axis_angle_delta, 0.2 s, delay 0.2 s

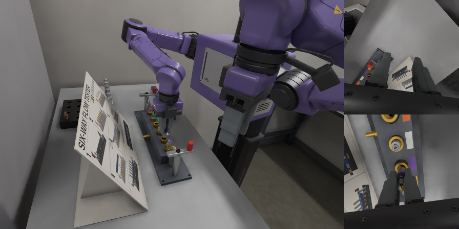R 355 21 110, 0 0 -100, -98 18 0, 15. L 399 331 330, 0 0 -100, 95 31 0, 41. Base. Camera 660 512 534, -47 -71 -53, -86 50 10

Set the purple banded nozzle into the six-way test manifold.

right position: -0.1 0.1 -2.3; rotation: -0.10 -0.98 0.15 0.1; gripper: 0.0
left position: 0.0 0.0 0.0
base: 0.0 0.0 0.0
